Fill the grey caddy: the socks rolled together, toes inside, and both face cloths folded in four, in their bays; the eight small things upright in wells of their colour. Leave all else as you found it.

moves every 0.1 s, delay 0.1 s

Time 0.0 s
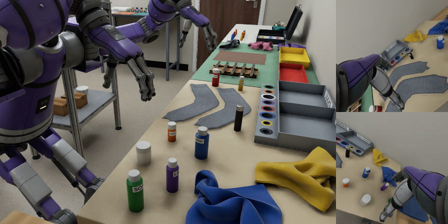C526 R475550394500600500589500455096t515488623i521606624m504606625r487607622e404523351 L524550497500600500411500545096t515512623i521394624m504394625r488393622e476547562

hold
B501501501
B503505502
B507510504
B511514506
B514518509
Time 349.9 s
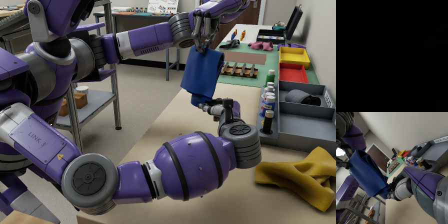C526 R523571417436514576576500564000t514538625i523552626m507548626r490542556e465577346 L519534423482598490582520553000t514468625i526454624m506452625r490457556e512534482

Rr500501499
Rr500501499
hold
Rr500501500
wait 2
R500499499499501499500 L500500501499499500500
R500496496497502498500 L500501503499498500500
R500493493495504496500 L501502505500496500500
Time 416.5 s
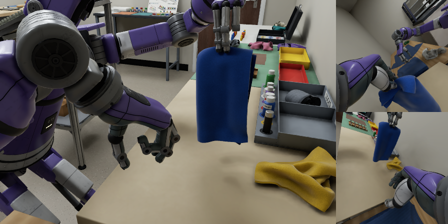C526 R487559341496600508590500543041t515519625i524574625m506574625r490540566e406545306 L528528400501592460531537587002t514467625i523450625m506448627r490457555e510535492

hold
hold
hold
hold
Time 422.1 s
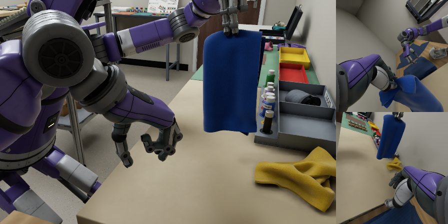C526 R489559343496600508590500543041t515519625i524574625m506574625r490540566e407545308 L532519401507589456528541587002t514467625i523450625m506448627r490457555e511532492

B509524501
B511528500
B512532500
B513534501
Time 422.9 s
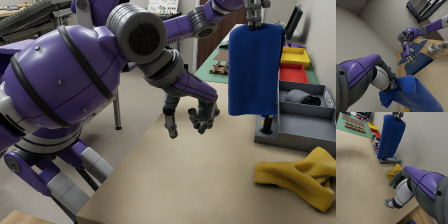C526 R508559366496600508590500543041t515519625i524574625m506574625r490540566e426545329 L552519424507589456528541587002t513467625i523450625m506448627r490457555e529532513

B513533501
B512531501
B510527500
B509523500
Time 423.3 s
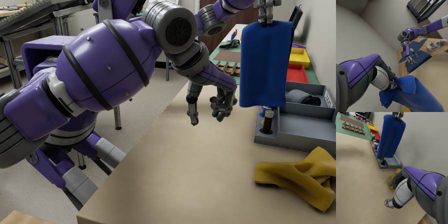C526 R520559379496600508590500543041t515519625i524574625m506574625r490540566e439545343 L563519437507589456527541587002t513467625i523450625m506448627r490457555e542532528

B507519500
B505514501
B503509500
hold
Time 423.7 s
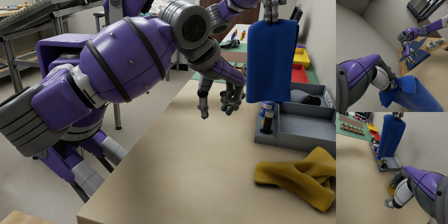C526 R525559384496600508590500543041t515519625i524574625m506574625r490540566e443545349 L568519443507589456527541587002t513467625i523450625m506448627r490457555e546532533

hold
hold
hold
hold
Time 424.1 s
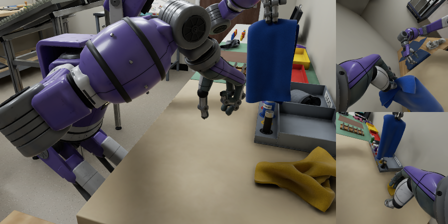C526 R524559384496600508590500543041t515519625i524574625m506574625r490540566e443545349 L567519442507589456527541587002t513467625i523450625m506448627r490457555e546532533

hold
hold
hold
hold
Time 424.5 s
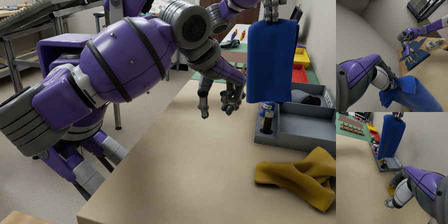C526 R524559384496600508590500543041t515519625i524574625m506574625r490540566e443545349 L567519442507589456527541587002t513467625i523450625m506448627r490457555e546532533

hold
hold
hold
hold
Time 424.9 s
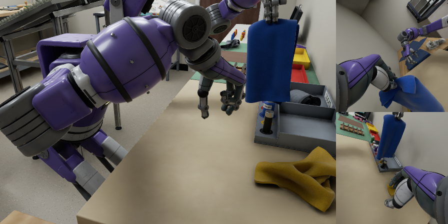C526 R524559384496600508590500543041t515519625i524574625m506574625r490540566e443545349 L567519442507589456527541587002t513467625i523450625m506448627r490457555e546532533

hold
hold
hold
hold
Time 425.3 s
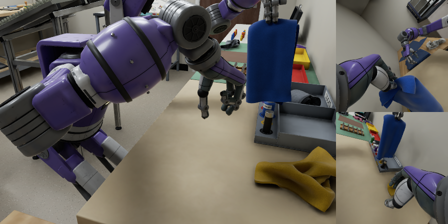C526 R524559384496600508590500543041t515519625i524574625m506574625r490540566e443545349 L567519442507589456527541587002t513467625i523450625m506448627r490457555e546532533

hold
hold
hold
hold
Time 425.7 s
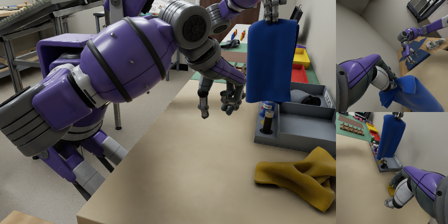C526 R524559384496600508590500543041t515519625i524574625m506574625r490540566e443545349 L567519442507589456527541587002t513467625i523450625m506448627r490457555e546532533

hold
hold
L502500499
L505500499500500499500
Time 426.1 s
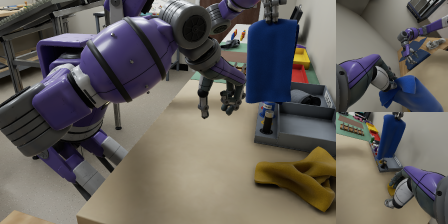C526 R524559384496600508590500543041t515519625i524574625m506574625r490540566e443545349 L568519442507589456527541587002t513467625i523450625m506448627r490457555e546532533

L508500498499499499500
L511500497499498498500
L515501496499498498500
L517500495499499497500
